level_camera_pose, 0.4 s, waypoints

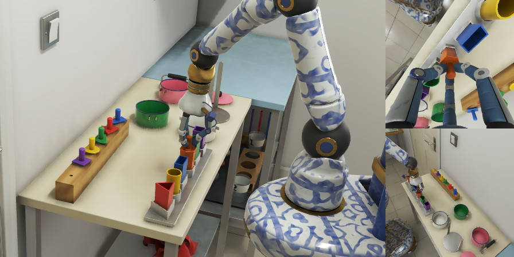R 68 765 1472, -6 100 0, -100 -5 7, 12, tips 0 -13 147, 14 9 147, -10 6 146. Base. Camera 885, 4 44 90, 99 -10 0
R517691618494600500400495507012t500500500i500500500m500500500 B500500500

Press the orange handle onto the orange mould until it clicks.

R517691618494600500400494507022t500492499i506503499m494504500
